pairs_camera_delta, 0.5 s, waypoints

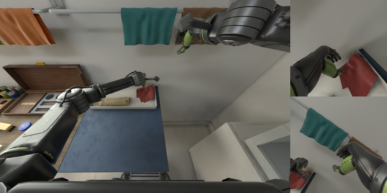R 138 -209 394, -15 18 97, -5 -98 18, 37, tips 15 21 125, 21 72 125, 4 73 126, -12 74 122, -27 76 110. L -10 -93 730, 6 47 88, -1 88 -47, 32, tips 15 -23 125, 21 -70 125, 4 -70 125, -12 -71 122, -27 -72 109. Base. Head 0 49. Camera 1390, 0 -66 -75

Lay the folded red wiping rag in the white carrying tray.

R: position x=+0 y=+0 z=+0 rotation rx=+0.0 ry=+0.1 rz=+0.0 grip=+1 thumb thumb_x=+0 thumb_y=+0 thumb_z=-1 index index_x=+0 index_y=+0 index_z=+0 middle middle_x=+0 middle_y=+0 middle_z=+0 ring ring_x=+0 ring_y=+0 ring_z=+0 little little_x=+0 little_y=+0 little_z=+0 | L: position x=-8 y=+0 z=-14 rotation rx=+2.8 ry=+0.1 rz=+0.0 grip=-1 thumb thumb_x=+0 thumb_y=+0 thumb_z=+0 index index_x=+0 index_y=+0 index_z=+0 middle middle_x=+0 middle_y=+1 middle_z=+0 ring ring_x=+0 ring_y=+0 ring_z=+0 little little_x=+0 little_y=+0 little_z=+0 | base forward=+0 left=+0 turn_left=+0.0
